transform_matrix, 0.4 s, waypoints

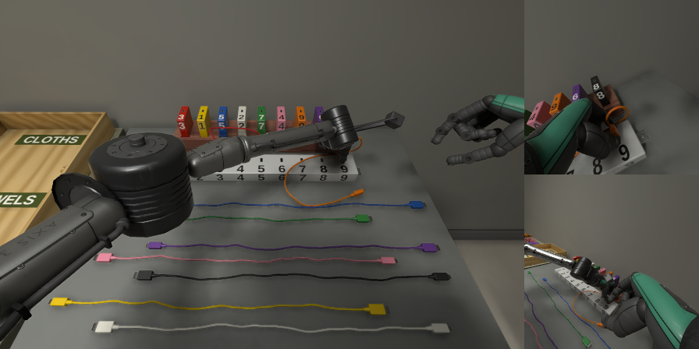R 421 -303 237, 3 57 -82, 90 34 27, 14, tips 15 27 124, 15 67 125, 6 44 74, -10 40 66, -21 39 59. L 588 -207 53, 3 -28 -96, -100 1 -3, 4, tips 15 -34 124, 16 -60 126, 7 -45 63, -10 -43 56, -22 -42 51. Base. Head 0 44. Camera 121 1 520, 65 0 -76, 0 -100 0
right matrix: -0.430 0.902 0.029 0.421 0.746 0.337 0.574 -0.303 0.508 0.268 -0.818 0.237; gripper: 0.014; thumb: 0.015 0.027 0.124; index: 0.015 0.067 0.125; middle: 0.006 0.044 0.074; ring: -0.010 0.040 0.066; little: -0.021 0.039 0.059
left matrix: -0.018 -0.999 0.028 0.588 -0.960 0.009 -0.281 -0.207 0.281 -0.032 -0.959 0.053; gripper: 0.004; thumb: 0.015 -0.034 0.124; index: 0.016 -0.060 0.126; middle: 0.007 -0.045 0.063; ring: -0.010 -0.043 0.056; little: -0.022 -0.042 0.051
base: 0.000 0.000 0.000
head: 0.002 0.767

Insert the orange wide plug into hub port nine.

right matrix: -0.429 0.903 0.027 0.424 0.746 0.337 0.575 -0.304 0.510 0.267 -0.818 0.236; index: 0.015 0.067 0.126; middle: 0.006 0.044 0.073; ring: -0.010 0.040 0.065; little: -0.021 0.040 0.059
left matrix: -0.014 -1.000 0.022 0.588 -0.961 0.007 -0.275 -0.207 0.275 -0.025 -0.961 0.052; gripper: 0.005; thumb: 0.015 -0.033 0.124; index: 0.016 -0.062 0.126; ring: -0.010 -0.043 0.057
